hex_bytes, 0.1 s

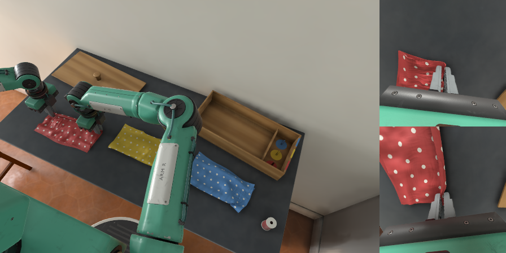R -325 841 485, -2 100 -4, 33 4 94, 6. L -525 842 561, -2 100 -4, 34 4 94, 7. Base. Camera 1706, 4 85 52, 100 -5 0

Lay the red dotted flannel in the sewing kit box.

800800800800800800F64800800800800800800F0D800800800
